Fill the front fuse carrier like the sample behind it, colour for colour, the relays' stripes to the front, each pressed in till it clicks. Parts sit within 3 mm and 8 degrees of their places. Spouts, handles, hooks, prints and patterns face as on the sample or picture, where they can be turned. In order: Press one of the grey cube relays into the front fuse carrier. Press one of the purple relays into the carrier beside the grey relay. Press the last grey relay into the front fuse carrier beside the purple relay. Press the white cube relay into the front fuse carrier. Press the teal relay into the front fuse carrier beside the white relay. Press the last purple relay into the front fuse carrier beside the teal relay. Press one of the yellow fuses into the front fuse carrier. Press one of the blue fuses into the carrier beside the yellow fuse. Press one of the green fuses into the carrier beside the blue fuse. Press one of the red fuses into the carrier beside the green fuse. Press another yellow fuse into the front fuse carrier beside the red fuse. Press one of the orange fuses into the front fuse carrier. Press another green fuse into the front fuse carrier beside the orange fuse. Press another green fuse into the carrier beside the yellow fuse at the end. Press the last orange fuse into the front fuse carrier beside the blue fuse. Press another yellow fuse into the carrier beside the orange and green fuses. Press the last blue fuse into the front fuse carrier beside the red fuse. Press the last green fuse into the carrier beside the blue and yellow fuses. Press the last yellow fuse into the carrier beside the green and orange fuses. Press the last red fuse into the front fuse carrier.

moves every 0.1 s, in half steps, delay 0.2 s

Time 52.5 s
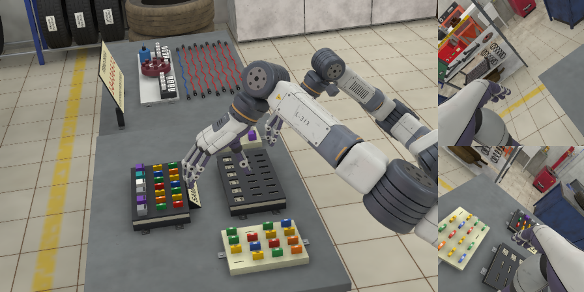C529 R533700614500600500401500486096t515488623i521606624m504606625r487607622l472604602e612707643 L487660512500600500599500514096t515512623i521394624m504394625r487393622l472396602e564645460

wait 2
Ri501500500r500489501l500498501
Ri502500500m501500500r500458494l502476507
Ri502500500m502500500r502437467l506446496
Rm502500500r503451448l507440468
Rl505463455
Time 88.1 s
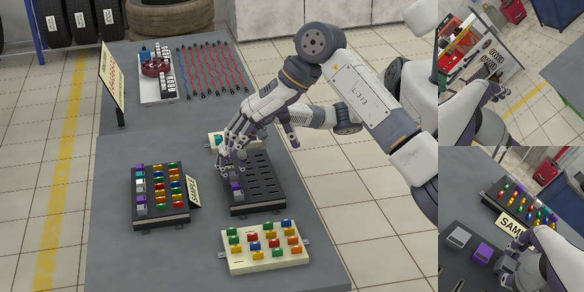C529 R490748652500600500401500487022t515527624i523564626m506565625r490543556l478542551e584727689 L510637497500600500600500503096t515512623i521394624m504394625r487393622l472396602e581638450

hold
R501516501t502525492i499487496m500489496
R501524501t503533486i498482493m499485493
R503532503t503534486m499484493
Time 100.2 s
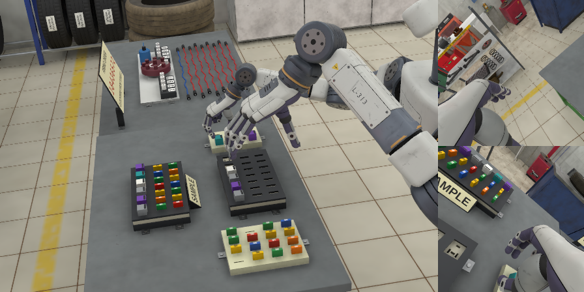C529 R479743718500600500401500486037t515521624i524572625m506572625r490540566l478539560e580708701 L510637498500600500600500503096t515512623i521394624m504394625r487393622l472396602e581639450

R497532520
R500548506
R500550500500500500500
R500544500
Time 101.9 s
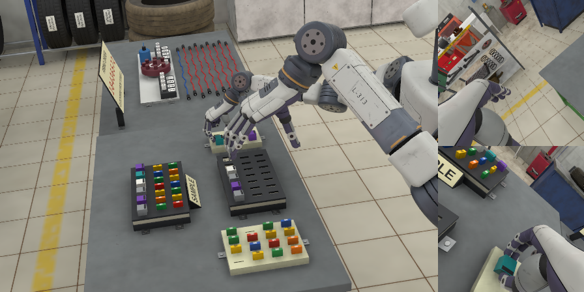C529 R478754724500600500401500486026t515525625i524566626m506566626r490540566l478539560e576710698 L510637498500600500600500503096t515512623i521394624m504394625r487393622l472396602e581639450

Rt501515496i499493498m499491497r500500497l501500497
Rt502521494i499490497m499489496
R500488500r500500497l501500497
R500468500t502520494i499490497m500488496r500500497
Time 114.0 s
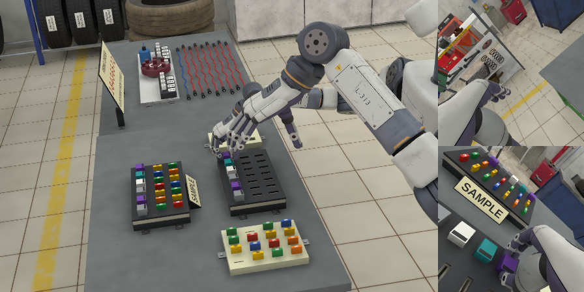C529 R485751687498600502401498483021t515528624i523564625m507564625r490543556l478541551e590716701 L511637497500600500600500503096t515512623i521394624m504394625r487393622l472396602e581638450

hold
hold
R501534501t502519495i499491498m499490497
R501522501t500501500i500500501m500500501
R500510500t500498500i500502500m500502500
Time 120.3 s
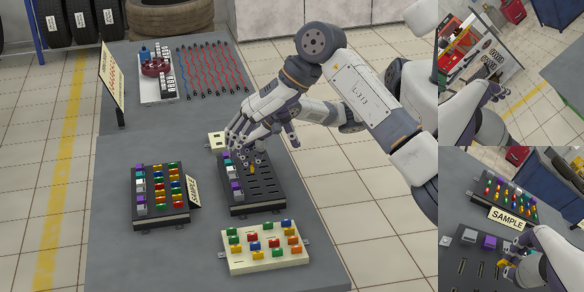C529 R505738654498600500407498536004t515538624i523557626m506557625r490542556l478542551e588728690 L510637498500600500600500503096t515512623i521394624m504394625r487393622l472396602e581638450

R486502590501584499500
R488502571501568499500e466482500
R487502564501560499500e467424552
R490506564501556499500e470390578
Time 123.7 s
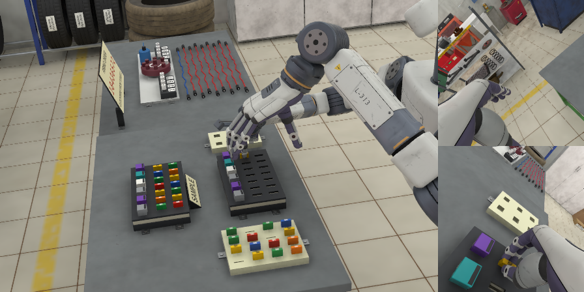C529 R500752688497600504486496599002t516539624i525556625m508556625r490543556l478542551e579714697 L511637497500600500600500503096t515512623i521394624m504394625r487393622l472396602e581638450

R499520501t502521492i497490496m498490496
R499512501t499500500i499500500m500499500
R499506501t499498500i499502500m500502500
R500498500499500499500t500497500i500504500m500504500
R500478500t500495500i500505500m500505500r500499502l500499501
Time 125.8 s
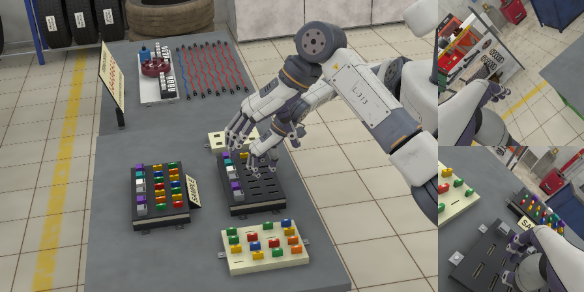C529 R516743632500600501414500450016t515531624i523562626m506562625r490540566l479539560e589700708 L510637498500600500600500503096t515512623i521394624m504394625r487393622l472396602e581638450

R532500384499384499500
R530500388497388500500
R529502395497398500500
R522510419500422500500
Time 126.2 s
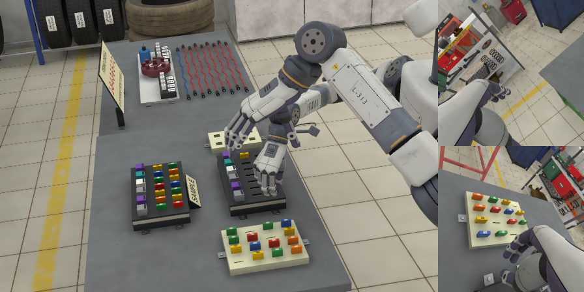C529 R523743609500600500473500404016t515531624i523562626m506562625r490540566l479539560e574708698 L510637498500600500600500503096t515512623i521394624m504394625r487393622l472396602e581638450

R514524449500448500500
R507542476500474500500
R504554493
R501550501
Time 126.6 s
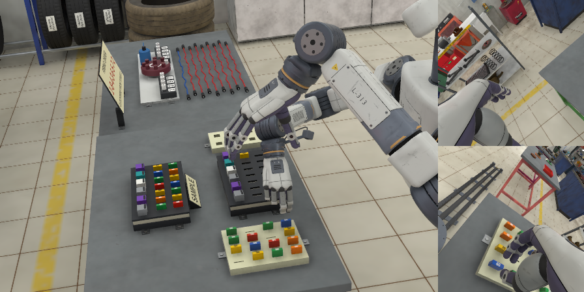C529 R526747597500600500514500401016t515531624i523562626m506562625r490540566l479539560e564713687 L510637497500600500600500503096t515512623i521394624m504394625r487393622l472396602e581638450

R501538501500500500500
R499520499
hold
hold
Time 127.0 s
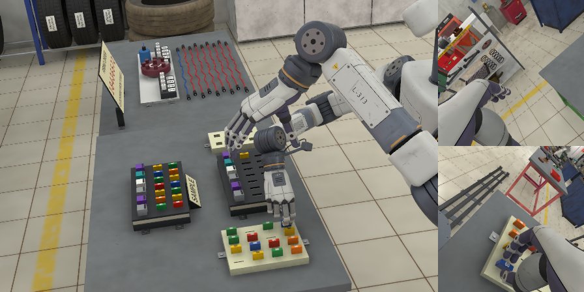C529 R526755597500600500514500401016t515531624i523562626m506562625r490540566l479539560e566716687 L510637498500600500600500503096t515512623i521394624m504394625r487393622l472396602e581638450

hold
Rt500505500i500495500m500495500
hold
Rt500505500i500494500m500495500
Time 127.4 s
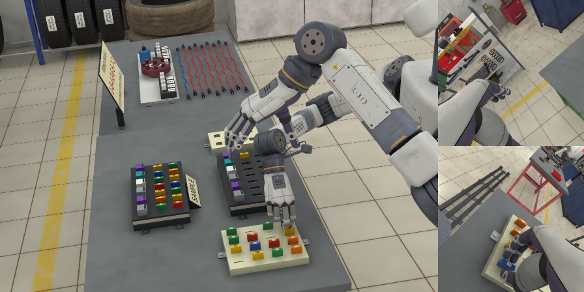C529 R526755597500600500514500401014t515532624i523561626m506561625r490540566l479539560e566716686 L510637498500600500600500503096t515512623i521394624m504394625r487393622l472396602e581638450

Rt500504500i500494500m500495500
Rt500499500i500494500m500495500
Rt501506498i499497499m500498499r500501499
Rt502513495i499496497m499497497r500500497l500501498
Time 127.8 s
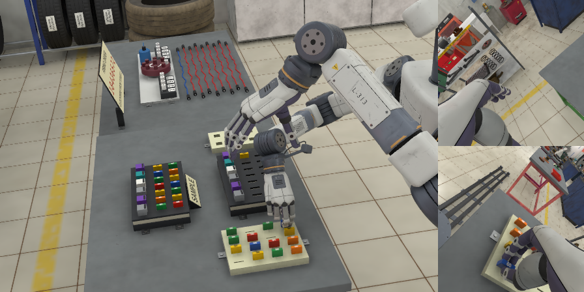C529 R526755597500600500514500401006t515535625i524556626m507556626r490540566l479539560e566716686 L510637497500600500600500503096t515512623i521394624m504394625r487393622l472396602e581638450

Rt502519493i499495496m499496496l501500497
R500496500t502516494i499493497m499494497r500500497l501501497
R500480500t502514495i498492497m500493497r500500497l501501497
R500458500r500500497
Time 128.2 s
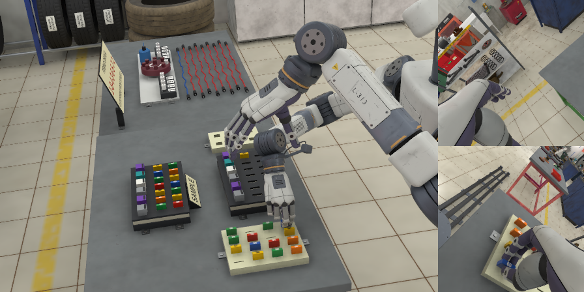C529 R526755597500600500514500401004t515537623i524556625m506557625r490540563l479539557e566716687 L510637498500600500600500503096t515512623i521394624m504394625r487393622l472396602e581638450

R499438504r500500497l500500498
R496428516
R487436541r500501497l500500498
R479454572499500499500
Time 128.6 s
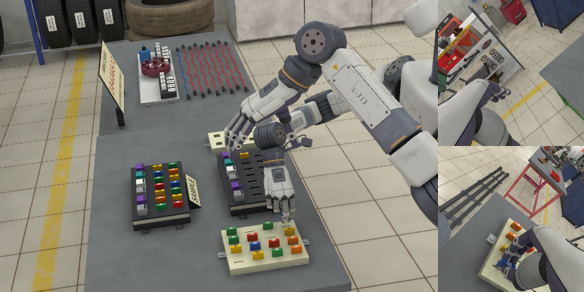C529 R526746598500600500514500401004t515537624i524556625m507557625r490540560l479540554e564712688 L510637498500600500600500503096t515512623i521394624m504394625r487393622l472396602e581638450

R470476600
R463492619t501514496r500501499l500501498e542462554
R461500629
R460500630500500500500
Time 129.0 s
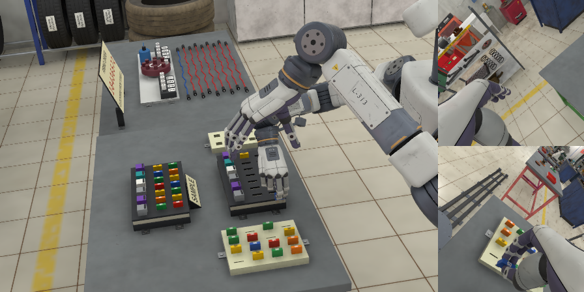C529 R520738616500600499514499401004t515537624i524556625m507556625r490541557l478540552e569705696 L510637498500600500600500503096t515512623i521394624m504394625r487393622l472396602e581638450

R460500630r499501499l500501499
R459500629499500499500
R460500630
R460502630
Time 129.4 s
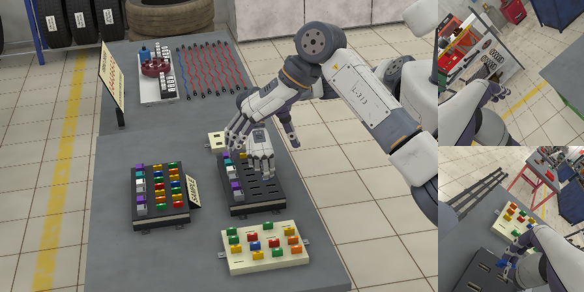C529 R513738638500600499514499401004t515537624i524556625m507557625r490542556l478542551e576700703 L510637498500600500600500503096t515512623i521394624m504394625r487393622l472396602e581638450

R460500630
R461502623500500500500
R467508603
R474516582e482492493
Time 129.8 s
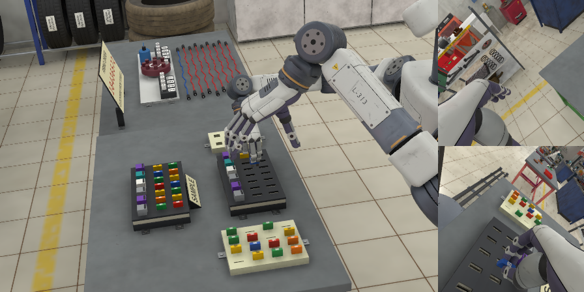C529 R505738667501600497514497401004t515537624i523556625m507557625r490542556l478542551e576697704 L510637498500600500600500503096t515512623i521394624m504394625r487393622l472396602e581638450

R486532548
R491542523
R499542504
R500530500
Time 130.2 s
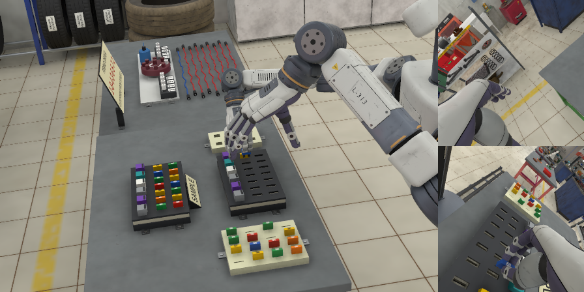C529 R501744679501600497514497401004t515537624i523556625m507556625r490542556l478542551e573697703 L510637498500600500600500503096t515512623i521394624m504394625r487393622l472396602e581638450

R500516500
hold
R500502500
hold
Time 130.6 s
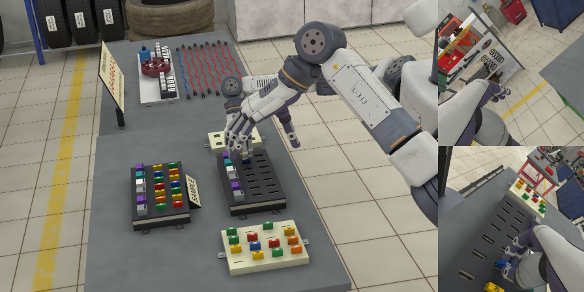C529 R501748679501600498514498401004t515537624i523556625m507556625r490542556l478542551e573699702 L510637498500600500600500503096t515512623i521394624m504394625r487393622l472396602e581638450

hold
R500496500499500501500
R500496500496500501500
R500500500
R500506500
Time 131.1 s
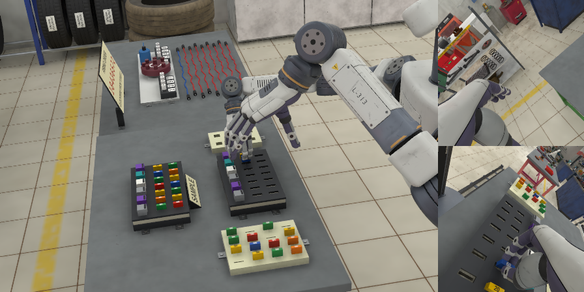C529 R501747679500600496514496401004t515537624i523556625m507556625r490542556l478542551e574699702 L510637498500600500600500503096t515512623i521394624m504394625r487393622l472396602e581638450

R500510500
R500510500
R500508500
hold
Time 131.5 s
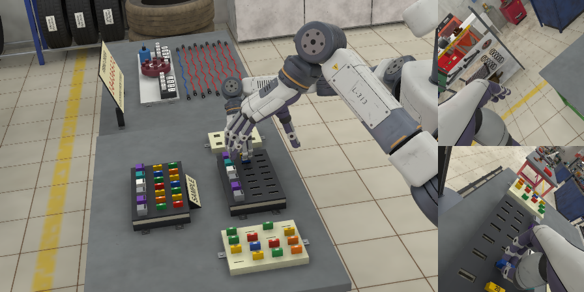C529 R501749679500600496514496401004t515537624i523556625m507556625r490542556l478542551e574699702 L510637498500600500600500503096t515512623i521394624m504394625r487393622l472396602e581638450

hold
hold
R500512500t503525489i498487495m499488494l501500501
R501522501t505536480i496481491m498482490
R501530501t506538479i496481491r500501500
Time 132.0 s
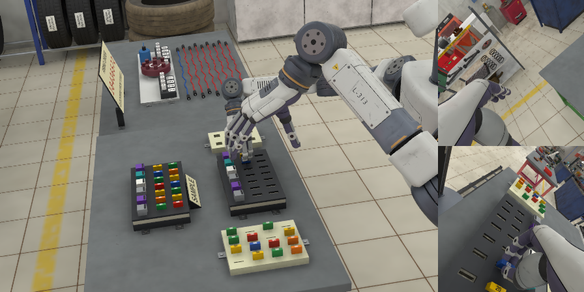C529 R501750679500600496514496401003t515538624i524556625m507556625r490542556l478542551e574699702 L510637497500600500600500503096t515512623i521394624m504394625r487393622l472396602e581638450

R501534501t505538479i494480491m497481490
hold
hold
hold
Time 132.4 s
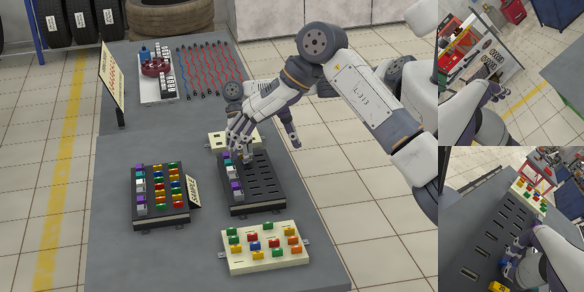C529 R501752679499600496514496401002t515538624i522556625m508556624r490543556l478542551e574700701 L511637497500600500600500503096t515512623i521394624m504394625r487393622l472396602e581638450

hold
R501518501t503521492i499489496m498490496
R500510500t499500500i500499500m500499500
R500504500t500498500i500502500m500502500
R500496500t500496500i499504500m501504500
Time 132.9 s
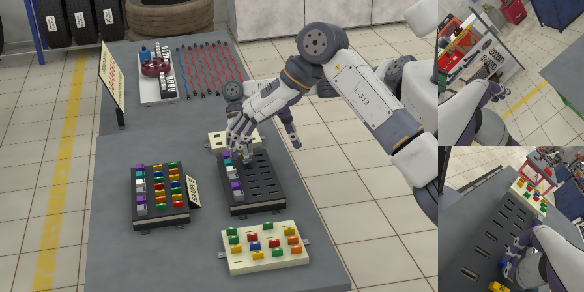C529 R501752679500600496514496401004t515537624i523556626m508556625r490543556l478542551e574700702 L510637497500600500600500503096t515512623i521394624m504394625r487393622l472396602e581639450

R500478500t500496500i500505500m500505500r500499502l500499501
R500460497t501496500i501505500m499505500r500498504l501498505
R500454492i501503500m499502500r500499503l500499504
R503462480i501501500m499501500r500497504l500499502
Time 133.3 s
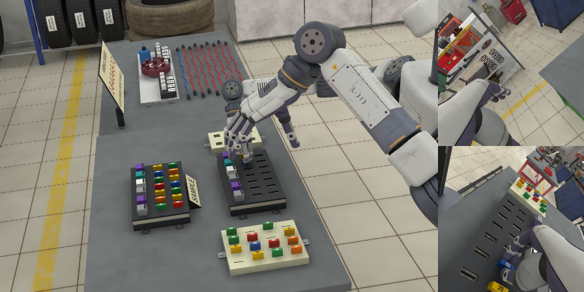C529 R501747678500600496514496401015t515532624i523562626m508562625r490541559l479540554e574699702 L510637498500600500600500503096t515512623i521394624m504394625r487393622l472396602e581638450

R507478451r500498504l501498503e507492507
R510492417
R517498384503500500500m499500500l500500504
R520500367r500501502l500500501
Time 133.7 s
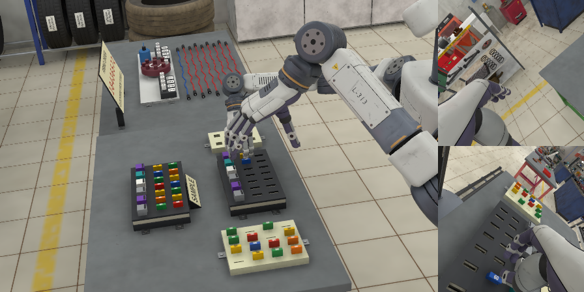C529 R502743670500600496514496401016t515531624i523562626m507562625r490539564l479538557e575698703 L510637498500600500600500503096t515512623i521394624m504394625r487393622l472396602e581638450

R522500357l500500501
R520500356500500500500
R520500359r500500501e469524469
R519500360500500500500e462524462
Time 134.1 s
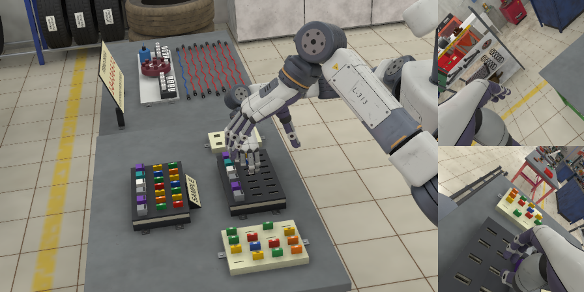C529 R507743639500600498514498401016t515531624i523562626m506562625r490540565l479539559e572702700 L510637497500600500600500503096t515512623i521394624m504394625r487393622l472396602e581638450

R519500360501500501500e455524455
R519500360e451526445
R519500366
R517502378500500500500
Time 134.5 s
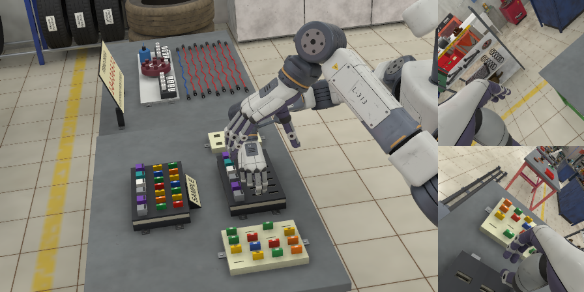C529 R510743615500600500514500401016t515531624i523562626m506562625r490540566l479539559e564707691 L510637498500600500600500503096t515512623i521394624m504394625r487393622l472396602e581638450

R514512412
R509524446500500500500
R503542477
R501554493
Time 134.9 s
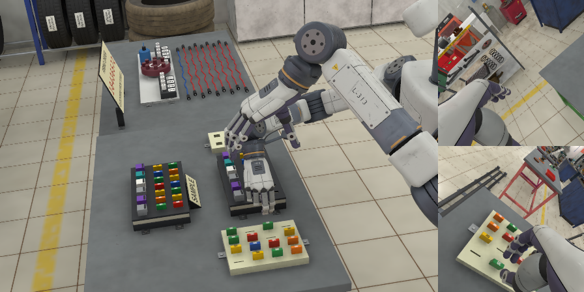C529 R513745596500600500514500401016t515531624i523562626m506562625r490540566l479539559e557712681 L510637497500600500600500503096t515512623i521394624m504394625r487393622l472396602e581638450

R501550501
R501538501
R500520500
hold
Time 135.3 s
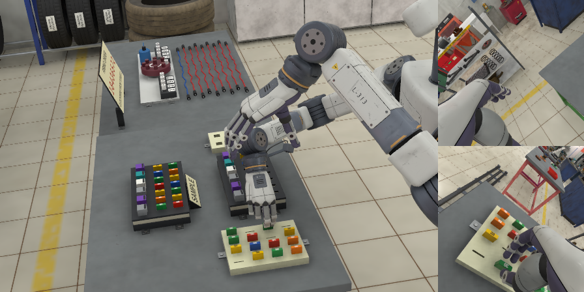C529 R513754596500600500514500401016t515531624i523562626m506562625r490540566l479539559e559715680 L510637498500600500600500503096t515512623i521394624m504394625r487393622l472396602e581638450

hold
hold
Rt500504500i500494500m500496500
hold
Rt500504500i500494499m500496500
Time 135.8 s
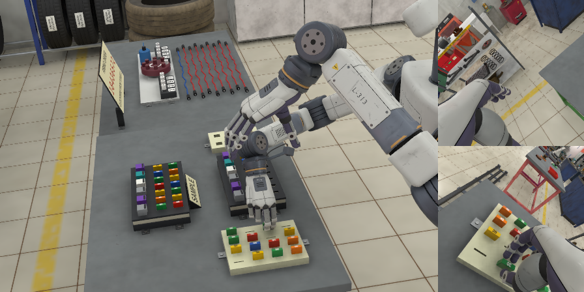C529 R513755596500600500514500401014t515532624i523561626m506562625r490540566l479539559e559716680 L510637498500600500600500503096t515512623i521394624m504394625r487393622l472396602e581638450

Rt500504500i500494499m500496500
Rt500502500i500495500m500496500
Rt500499500i500501500m500498500
Rt500506498i499498499m500499499
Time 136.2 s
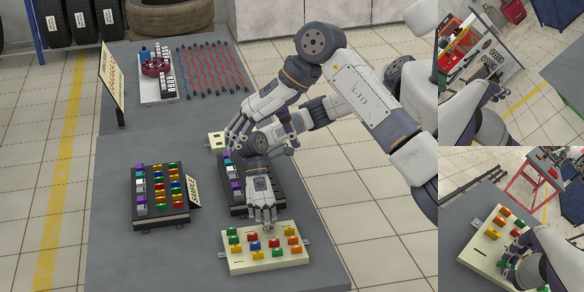C529 R513755595500600500514500401006t515535625i524555626m506557625r490540566l479539559e559716680 L510637498500600500600500503096t515512623i521394624m504394625r487393622l472396602e581638450

Rt501513496i499495498m500497498r500500497l501501498
Rt501517494i498492497m500495497
Rm500494497r500500497l501501497
R500488500i498491496m499493497r500500497
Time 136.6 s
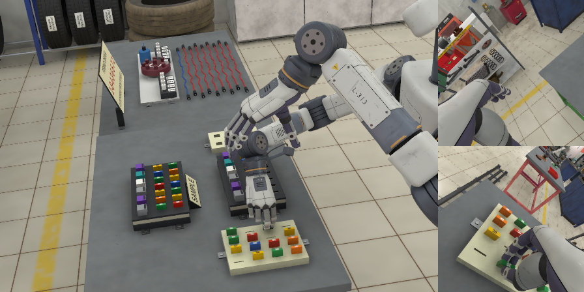C529 R513755596500600500514500401004t515537624i524556626m506557625r490540563l479539557e559716680 L510637498500600500600500503096t515512623i521394624m504394625r487393622l472396602e581638450

R500468500t502514495r500500497l500500498
R499444504500504500500r500500497l500500498
R497428511500514500500
R496430530500536500500r500501497l500501498
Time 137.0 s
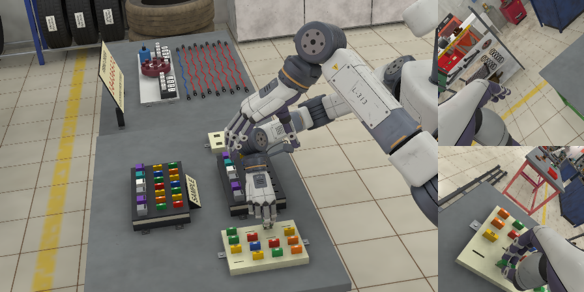C529 R513750596500600500513500401004t515537624i524555625m506557625r490540560l479540555e558714681 L510637498500600500600500503096t515512623i521394624m504394625r487393622l472396602e581638450

R491446554500564500500
R490470575500590500500r500501498l500501498
R488488588500606500500
R488498593499614499500
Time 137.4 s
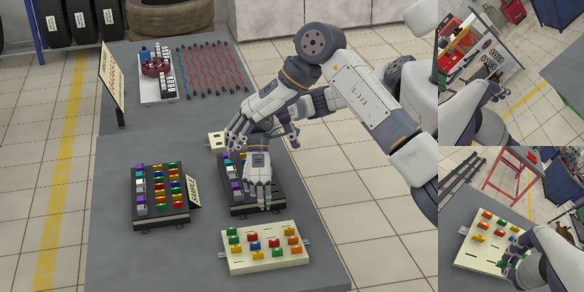C529 R511739607500600500466500406004t515537624i524555625m506556625r490541557l478541552e565709691 L510637498500600500600500503096t515512623i521394624m504394625r487393622l472396602e581638450

R487500595497616500500r500501499l500501499
R486500593499618501500
R486500593501618501500
R486500593501618501500r499501499
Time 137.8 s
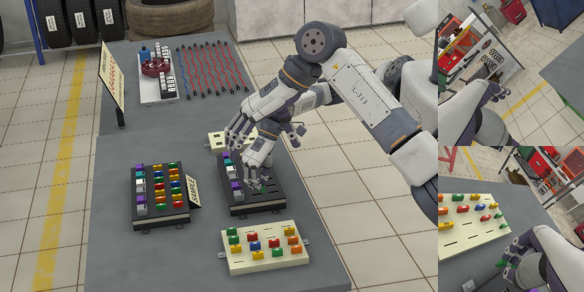C529 R509738626499600499409499458004t515537624i524555625m506556625r490542556l478542551e579705702 L510637498500600500600500503096t515512623i521394624m504394625r487393622l472396602e581638450

R486500593500616500500
R486502593500616500500e485520482
R484502595501618501500e473524473
R486502585503608500500e466526469
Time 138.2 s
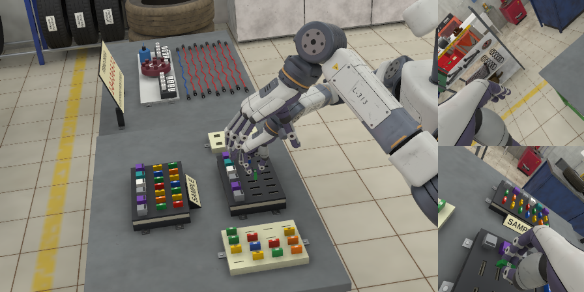C529 R506738645498600500406498535004t515537624i524555625m506556625r490542556l478542551e581707702 L510637498500600500600500503096t515512623i521394624m504394625r487393622l472396602e581638450

R490502569501590499500
R493502558503574497500
R493502552501568499500e466474494
R491506554501572499500e453416515
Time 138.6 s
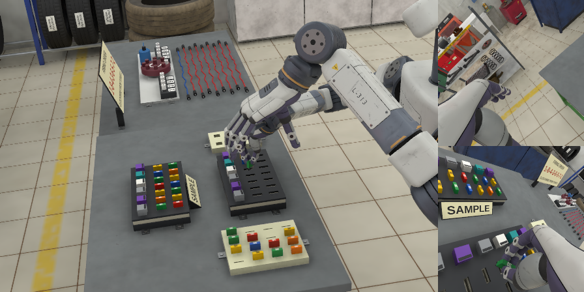C529 R504738657498600501437498578004t515537624i524555625m506556625r490542556l478542551e575712697 L510637498500600500600500503096t515512623i521394624m504394625r487393622l472396602e581639450

R490510561501576499500e450388524
R494524551501560499500e466426511
R497538531500538500500e486476500
R500544511
